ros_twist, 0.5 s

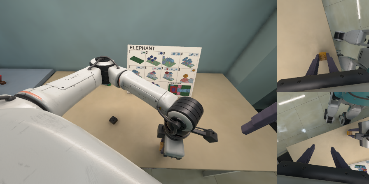R 390 -200 232, 0 0 -100, 0 100 0, 70. L 300 10 43, 0 0 -100, -94 -33 0, 30. Base. Head 30 47. Camera 139 40 503, 60 34 -73, 50 -87 0

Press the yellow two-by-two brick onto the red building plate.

right_twist: {linear: {x: 0.000, y: 0.000, z: 0.000}, angular: {x: 0.00, y: 0.00, z: 0.00}}
right_gripper: {position: 0.070}
left_twist: {linear: {x: 0.079, y: 0.183, z: 0.030}, angular: {x: 0.00, y: 0.00, z: 0.00}}
left_gripper: {position: 0.020}
cmd_vel: {linear: {x: 0.000, y: 0.000}, angular: {z: 0.000}}
head: {pan: 0.00, tilt: 0.00}
